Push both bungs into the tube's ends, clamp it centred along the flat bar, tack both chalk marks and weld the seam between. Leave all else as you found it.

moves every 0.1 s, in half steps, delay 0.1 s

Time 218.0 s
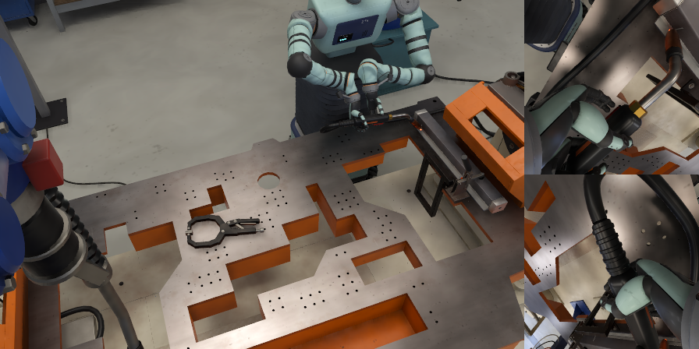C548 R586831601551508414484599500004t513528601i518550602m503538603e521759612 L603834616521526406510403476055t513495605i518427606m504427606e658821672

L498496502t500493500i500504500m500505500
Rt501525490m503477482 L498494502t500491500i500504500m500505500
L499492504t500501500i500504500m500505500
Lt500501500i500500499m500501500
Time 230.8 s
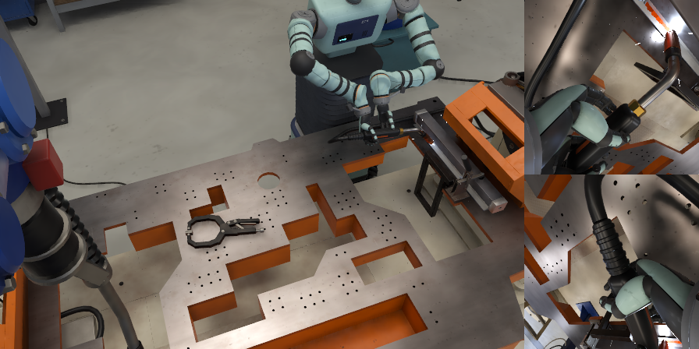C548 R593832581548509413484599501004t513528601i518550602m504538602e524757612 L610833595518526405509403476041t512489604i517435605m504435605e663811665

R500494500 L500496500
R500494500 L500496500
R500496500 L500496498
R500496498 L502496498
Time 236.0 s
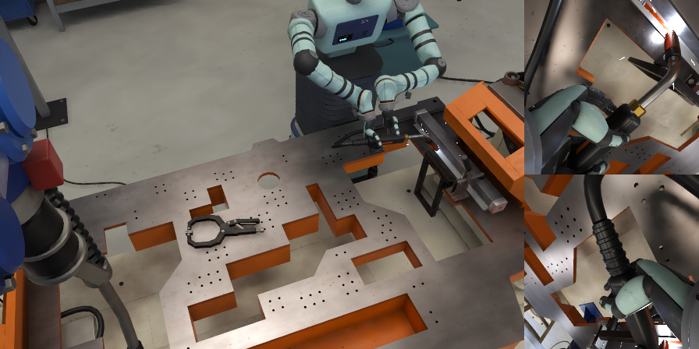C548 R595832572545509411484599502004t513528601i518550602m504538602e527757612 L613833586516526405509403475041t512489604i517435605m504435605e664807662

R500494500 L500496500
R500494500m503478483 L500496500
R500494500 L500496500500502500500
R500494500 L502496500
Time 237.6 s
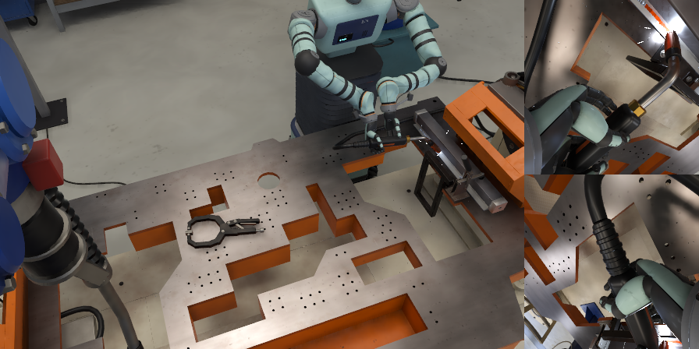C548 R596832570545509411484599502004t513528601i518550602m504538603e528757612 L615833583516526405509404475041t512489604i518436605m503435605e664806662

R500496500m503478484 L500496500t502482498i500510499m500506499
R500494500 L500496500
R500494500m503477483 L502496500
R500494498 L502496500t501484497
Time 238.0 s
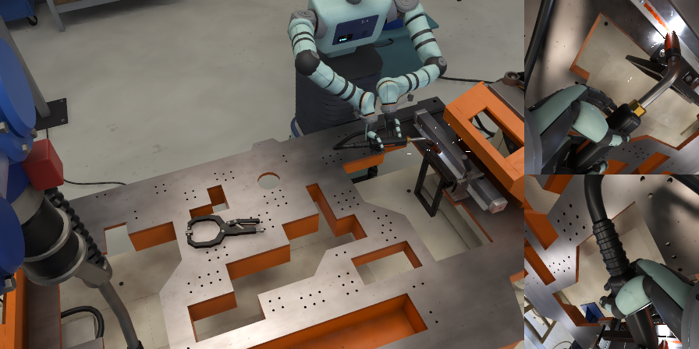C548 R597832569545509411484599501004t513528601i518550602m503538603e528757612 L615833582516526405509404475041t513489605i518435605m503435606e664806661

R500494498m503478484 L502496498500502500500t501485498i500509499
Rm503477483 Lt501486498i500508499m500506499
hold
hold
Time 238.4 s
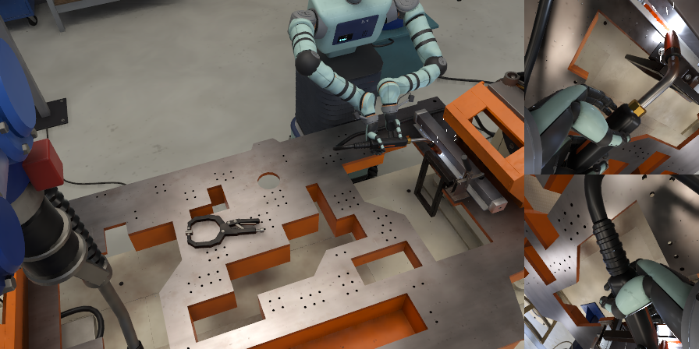C548 R597832568545509411484599501004t513528601i518550602m504538603e528757612 L615833582515526405508404475041t513489605i518435606m503435606e664805661

R500494502502498502500 L502496502
R500496500 L502496498
R500496498 L502496498
R500496498 L502496500
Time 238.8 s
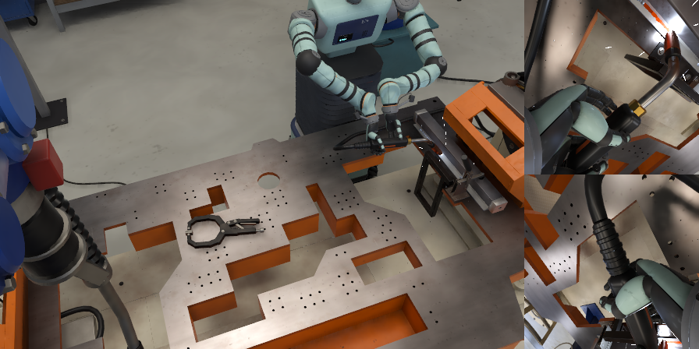C548 R597832568544509411484599502004t513528601i518550602m504538603e529757612 L615833581515526405508404475041t513489605i518435606m503435606e664805661

R500494500 L502496500
R500494500m503477481
Rm503477483 L500496500
R498496500 L500496500
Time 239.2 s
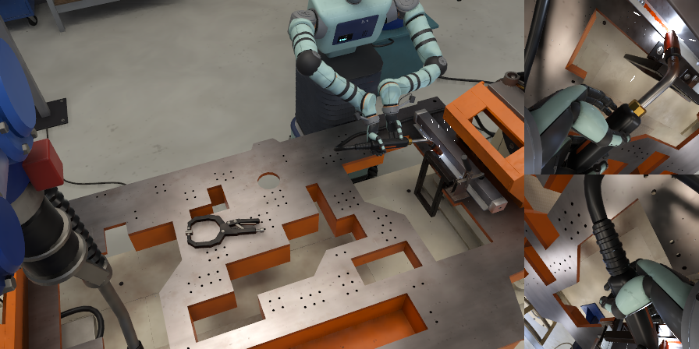C548 R597832567544509411484599502004t513528601i518550602m504538602e529757612 L616833580515526405508404475041t513489605i518435606m503435606e664805661

R500494500500498500500m503479484 L500496500
R500494500m503477482 L502496500
L502496500
R500494500m503478484
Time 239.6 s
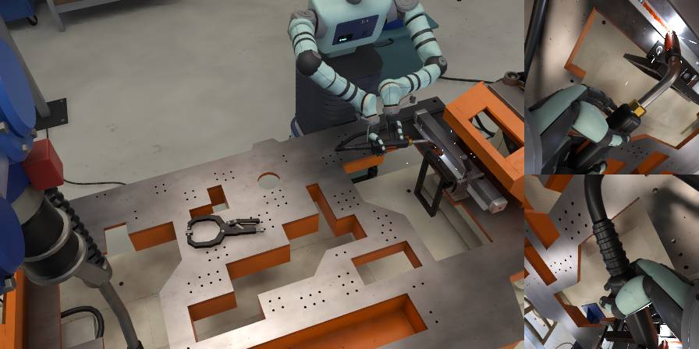C548 R598832566544509411484599502004t513528601i518550602m504538602e530758612 L616833580515526405508404475041t513489605i518435606m503435606e664805661

L500496500
R500494500 L500496500
L500496500
R500494500 L502496500
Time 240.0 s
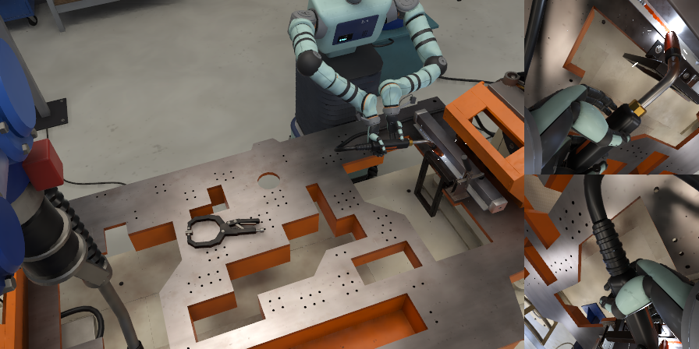C548 R598832566544509411484599502004t513528601i518550602m504538603e530758612 L616833579515526405508404475041t513489605i518435606m503435606e664804661

R500494498 L502496500
L500496500
R498496500 L500496500
R498494500 L502496500500502500500
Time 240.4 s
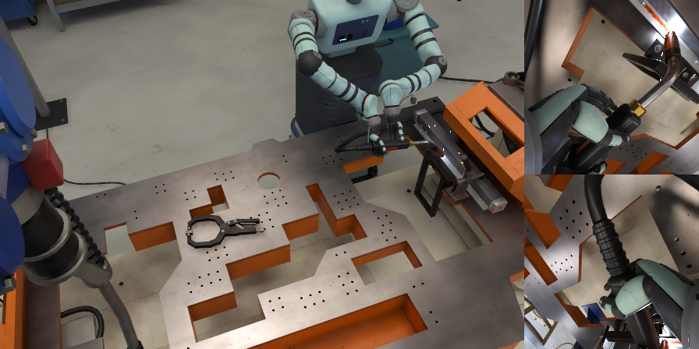C548 R598832565544509411484599502004t513528601i518550602m504538603e530758612 L616833578515526405508404475041t513489605i518435606m503435606e663804660

R500494500m503477482 L502494500
R500494500m503478483 L502494500
R500494500 L500496500
L500496500
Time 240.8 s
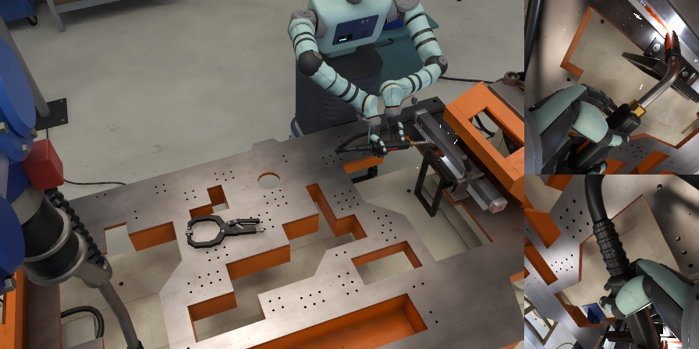C548 R598832564544509411484599502004t513528601i518550602m504538602e530758612 L617833578514526405508404475041t513489605i518435606m503435606e664804660

R498494500 L500496500
R500494498 L502496500
L502496500
R500494500 L502496500
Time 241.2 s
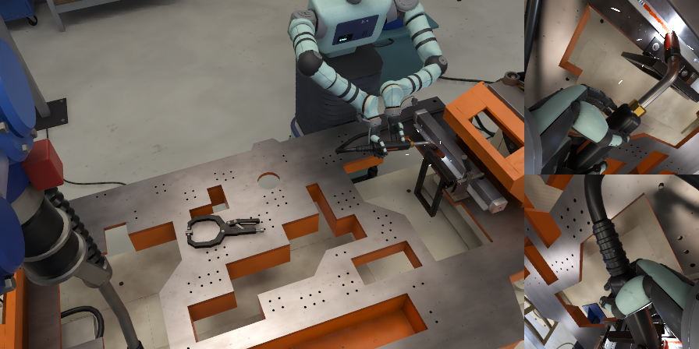C548 R599832564544509411484599502004t513528601i518550602m504538602e531758612 L617833577514526404508404475041t513489605i518435606m503435606e664804660

L500496500
R498494500 L500496500
R498494500500498500500 L500496500t501487498i499508498
R500494500 L502496500
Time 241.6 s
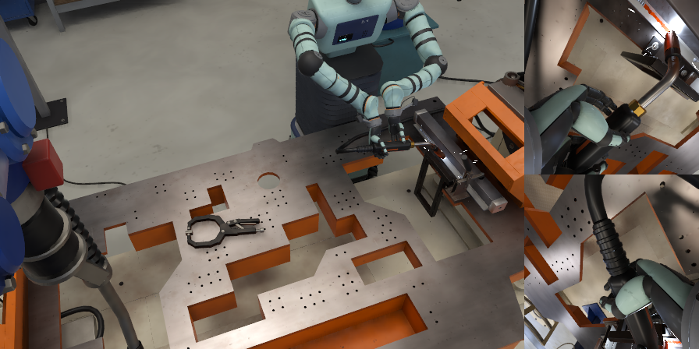C548 R599832563543509410484599502004t513528601i518550602m504538602e531758612 L617833576514526404508404475041t513489605i518435605m503435606e663803660

R500494498 L502496500
L500496500t501484498i499509499m501506498
R498496500 L500496500t502481497i499510498m501507498
R500496500 L500496500i500511498
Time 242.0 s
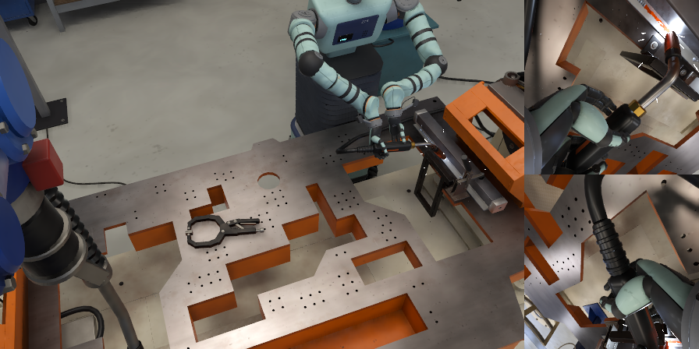C548 R599832562543509410484599502004t513528601i518550602m504538602e531758612 L617833575514526404508404475041t512489605i517435605m504435606e663803660

R500494500 L500496500t502481497
R500494500 L500494500
R500494500 L500494500498502500500
R500494500 L502496500
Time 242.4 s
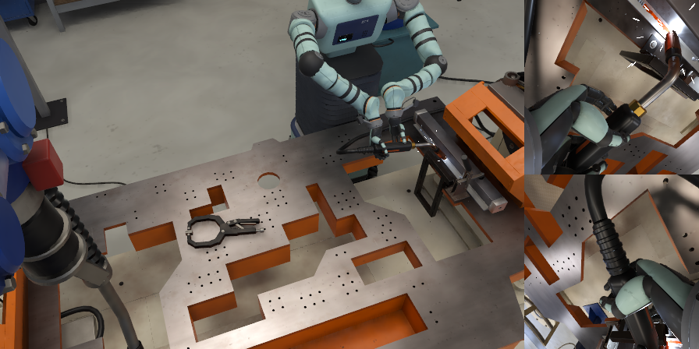C548 R599832562543509410484599502004t513528601i518550602m504538602e532758612 L618833575513526404508403475041t513489605i518436605m504435606e663803660

hold
R498494500 L500496500
R498494498 L500496500
R500494498t500525489m503479485 L502496500
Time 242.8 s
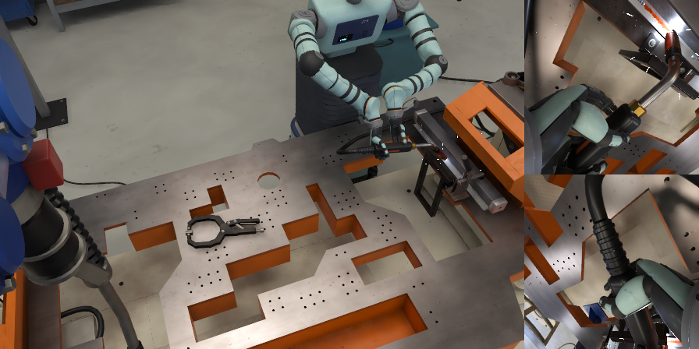C548 R599832561543509410484599502004t513528601i518550602m504538602e532758612 L618833574513525404508403476041t513489605i518436605m504435606e663803660

Rm503478484 L502496500
R500494500502498502500 L502496500
hold
R498494500 L500494500
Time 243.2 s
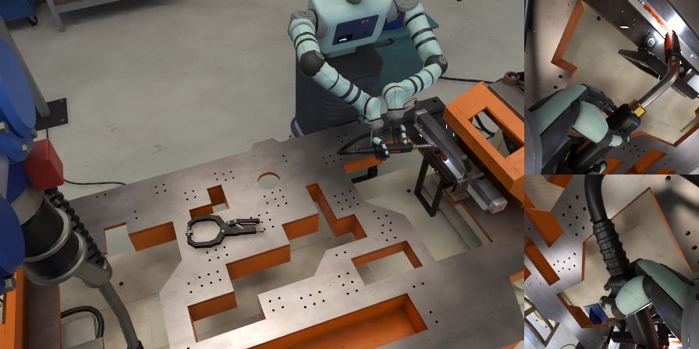C548 R600832560542509410484599503003t513528601i518550602m504538602e533758612 L618833573513525404508403475041t513489605i518436605m504435606e663802659

R498494498500496500500 L500494500
L500496500
R500496500t500525490m503477482 L500496500
R500494500m503478484 L502496500
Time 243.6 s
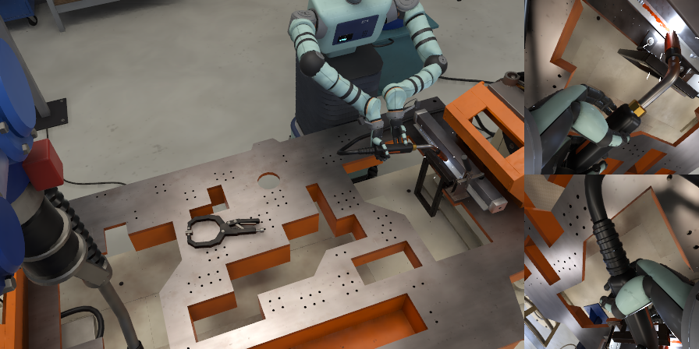C548 R600832560543509410484599502003t513528601i518550602m504538602e533759612 L618833573513525404508403475041t513489605i518436605m504435606e663802659

R500494498m503477483 L502496500
R500494498m503479484 L502494498
Rm503477482
hold
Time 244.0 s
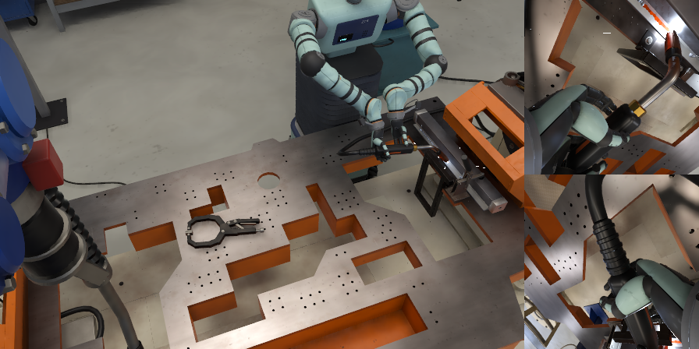C548 R600832559543509410484599502004t513528601i518550602m504538602e533759612 L619833572513526404508403475041t512489605i518436605m504435606e663802659

Rm503478484
hold
hold
R498496500 L500496500500502500500
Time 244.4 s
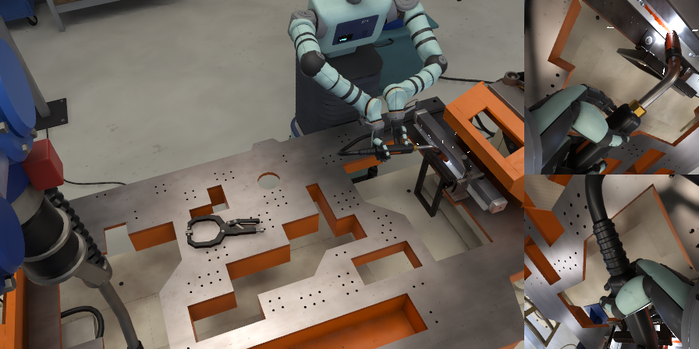C548 R600832559543509410484599502004t513528601i518550602m504538603e533759612 L619833572513525404508403475041t512489605i518436605m504435606e663802659

R500496498 L502496498
R500496498
L500496500
R498494500m503476481 L500496500
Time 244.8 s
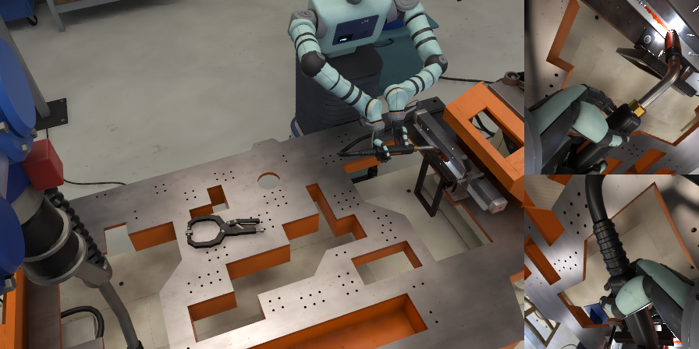C548 R600832558543509410484599502004t513528601i518550602m504538603e533759612 L619833571512526404508403475041t512489605i518436605m504435606e663801659

R498494498500498500500m503478483 L500496500
L500496500
R500496500 L500496500
R500494498500496502500 L500496500
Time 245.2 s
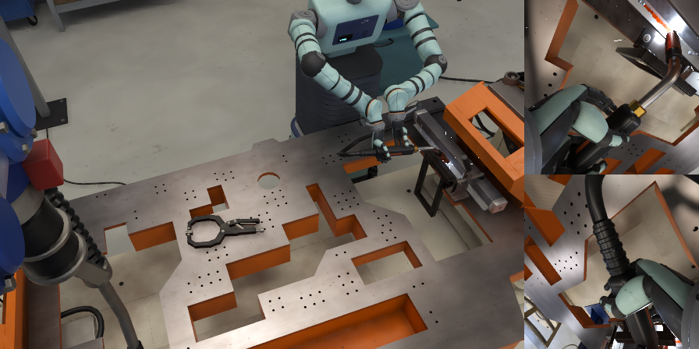C548 R601832557542509410484599502004t513528601i518550602m504538602e534759612 L619833570512526404508403475041t512489605i518436605m504435606e662801658

L500496500
R500494500
L502496502
R500494500 L502496500
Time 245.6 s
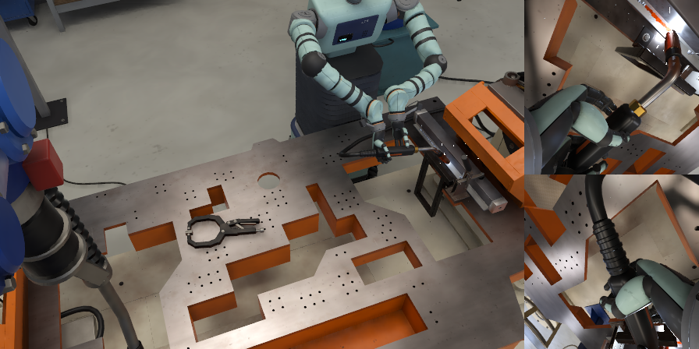C548 R601832557542509410484599502004t513528601i518550602m504538602e534759612 L619833570512526404508403475041t513489605i518436605m504435606e662801658

R500494498
L500496500
R498496500 L500496500
R498494498m503479485 L500494500
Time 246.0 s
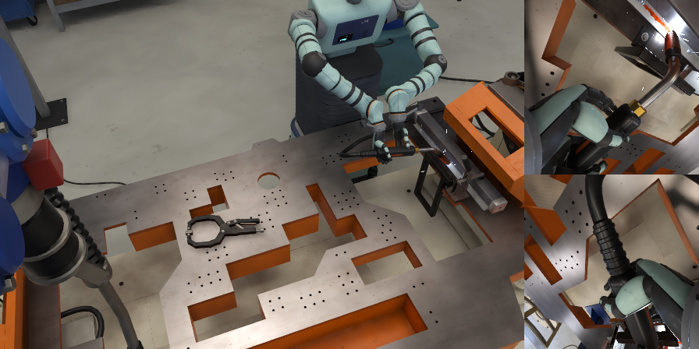C548 R601832556542509410484599502004t513528601i518550602m504538602e534759612 L620833569512526404508403475041t513489605i518436605m504435606e662801658

R500494500m503478484 L502494500
R500494500
L500496500
R498494498m503477482 L500496500
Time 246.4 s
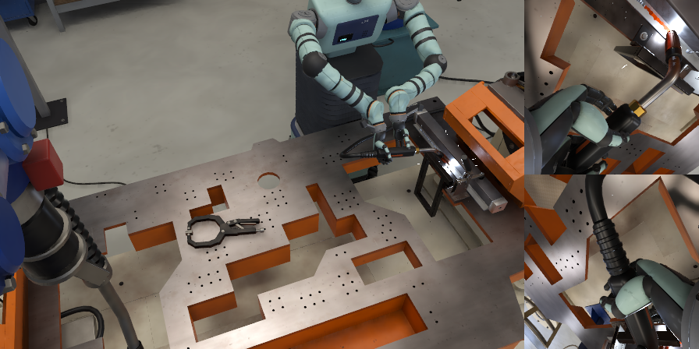C548 R601832556542509410484599502004t513528601i518550602m504538603e535759612 L620833568512526404508403475041t513489605i518436605m504435606e662800658

R498494498500498500500m503478484 L500496500
R500494500 L502496500500502500500
R500494500
R500494498 L500494500
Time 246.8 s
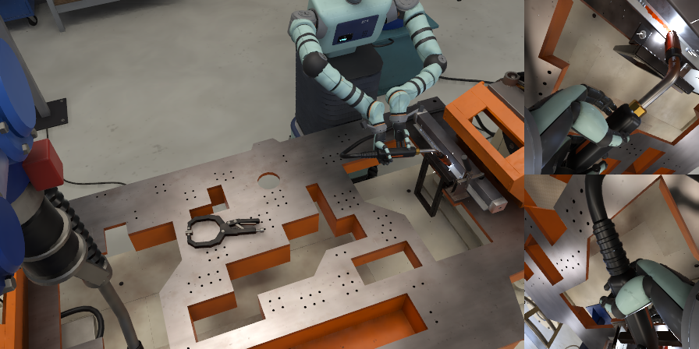C548 R602832555541509409484599502004t513528601i518550602m504538603e535760612 L620833568511526404508403475041t513489605i518436605m504435606e662800658

Rm503477482 L500494500
R498494500 L500496500
R500494500
R500494498m503479484 L500494500
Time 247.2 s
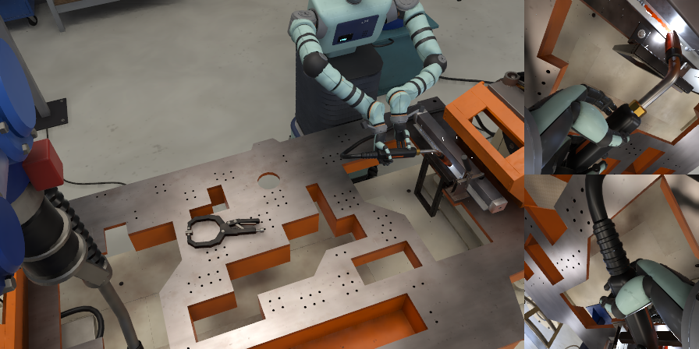C548 R602832554541509409484599502004t513528601i518550602m504538602e536760612 L620833567511526404508403475041t513489605i518436605m504435606e661800657

L502494500
R498494498
L500496500
R500494500m503477483 L500496500
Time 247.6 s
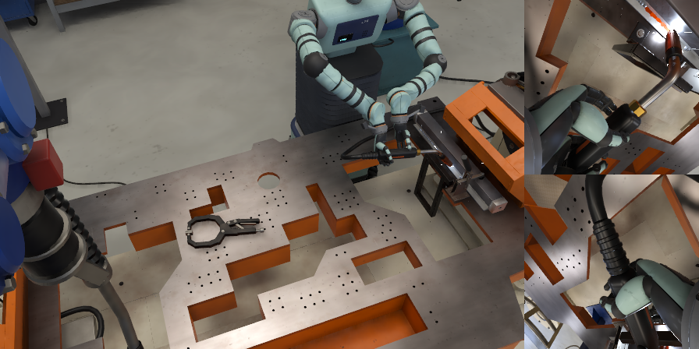C548 R602832554541509409484599502004t513528601i518550602m504538602e536760612 L621833566511526404508403475041t512489605i518436605m504435606e661800657

R500494498m503479485 L502496500
hold
R498494500 L500496502t503482497
R498494500m503478483 L500494500
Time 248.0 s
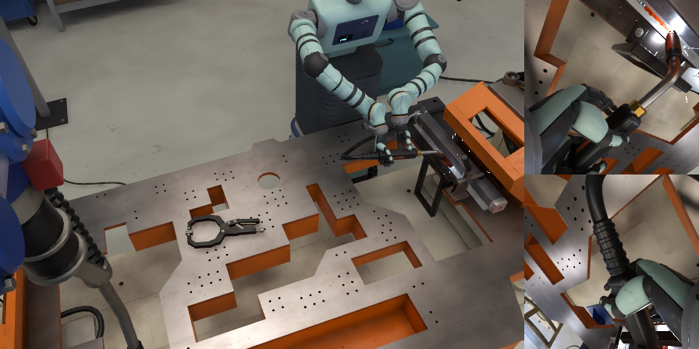C548 R602832553541509409484599502004t513528601i518550602m503538602e536760612 L621833565511526404508403475041t513489605i518436605m504435606e661799657

R500494498 L500494500
L500496500
R498494500 L500496500
R498494498m503479485
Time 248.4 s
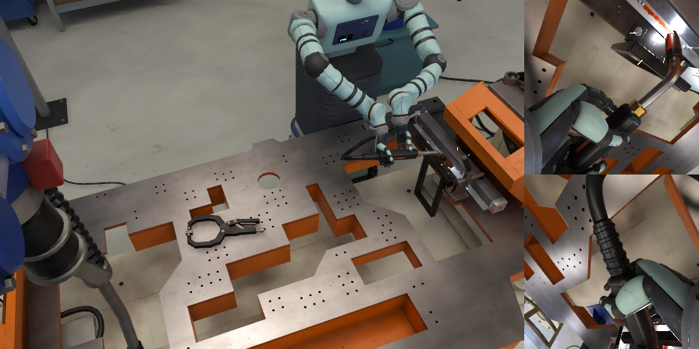C548 R602832552541509409484599502004t513528601i518550602m504538602e536760612 L621833565511526404508403475041t513489605i518436605m504435606e661799657

R500494498 L502496500
Rm503478483
R498494500 L500494502
R498494500 L500494502
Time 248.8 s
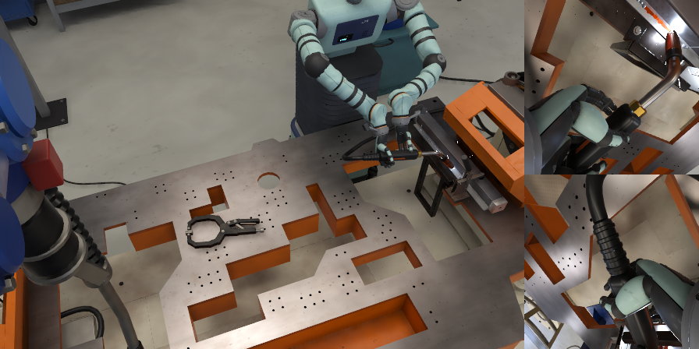C548 R603832552541509409484599502004t513528601i518550602m504538602e537761613 L621833564511526404508403475041t513489605i518436605m504435606e660799657

R500494498 L502496500500502500500
R500494498500498502500m503479484 L502496500
L500496500
R498494498 L500494500
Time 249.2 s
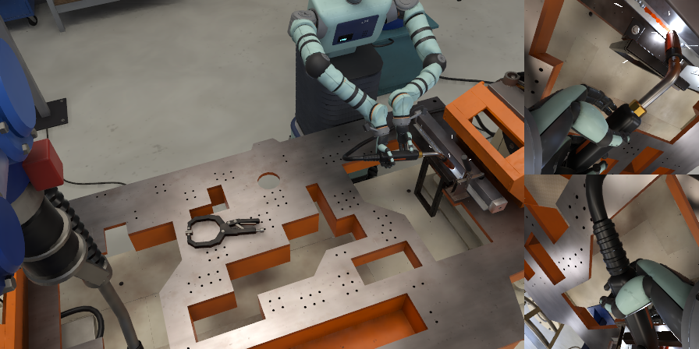C548 R603832551540509409484599503004t513528601i518550602m504538602e538761613 L622834563511526404507404475041t513489605i518436605m504435606e660799656

R498494498 L500494500
R498494498t500525489m503478483
Rm503478484 L500494502
R500494498 L502494500
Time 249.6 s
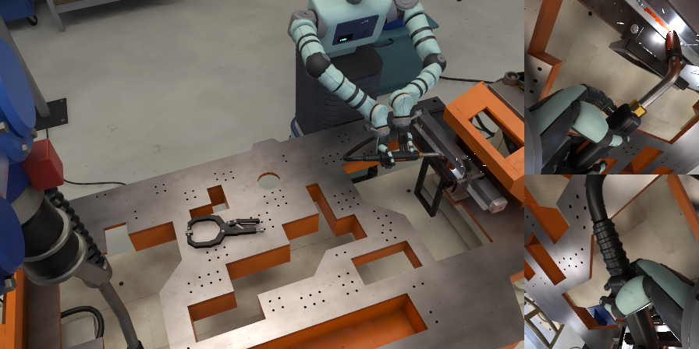C548 R603832550540509409484599503003t513528601i518550602m504538602e538761613 L622833563511526404507404475041t513489605i518436605m504435606e660798656

R499494496 L502494498
hold
hold
hold
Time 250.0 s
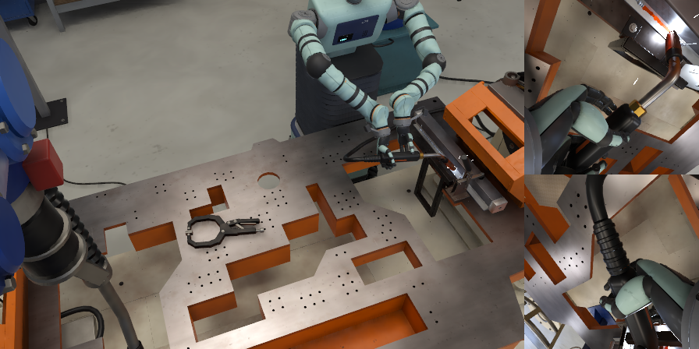C548 R603832550540509409484599503003t513528601i518550602m504538602e538761613 L622833562511526404507404475041t513489605i518436605m504435606e660798656

R498494500m503477483 L500496502
R498494498 L502496500
R498494498 L500496500
R498494498 L500496500
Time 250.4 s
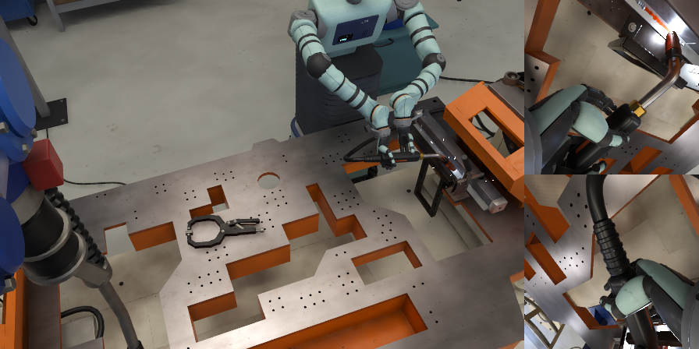C548 R604832549540509409484599503003t513528601i518550602m504538603e539761613 L622833561511526404507404475041t513489605i518436605m504435606e659798656

R498496498 L500496500
R498496498m503478484
R500494498m503477483 L500496502
Rm503476482 L502494500
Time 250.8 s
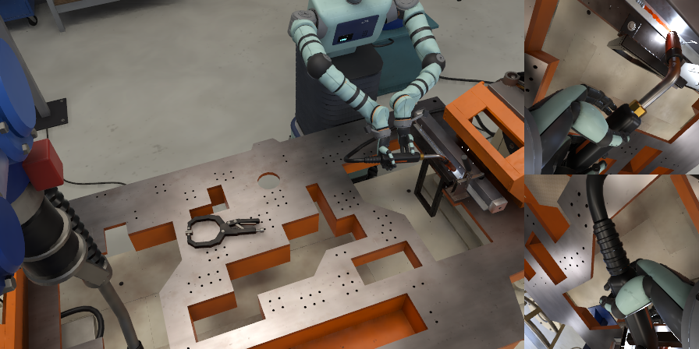C548 R604833548540509409484599503003t513528601i518550602m504538603e539762613 L622834561511526404507404475041t513489605i518436605m504435606e659797655

R498494498
R498494498m503478483 L500496502500502500500
R498494498500496500500 L500496500
hold
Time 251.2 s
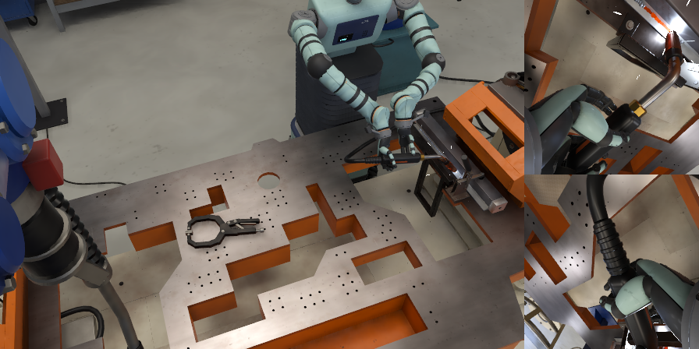C548 R604833548539509409484599503003t513528601i518550602m504538602e539762613 L623834560510526404507404474041t513489605i518436605m504435606e659797655

R498494498 L500494502
R500494498 L502494500
R500492498
R498492498 L500496500
